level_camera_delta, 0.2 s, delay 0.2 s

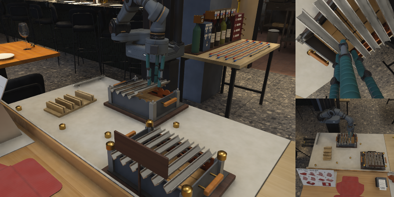R 33 404 1063, -4 100 -4, -75 0 66, 36. Base. Camera 544, 0 41 91, 100 0 0

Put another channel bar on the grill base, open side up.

R500507500498499500492 B500500500
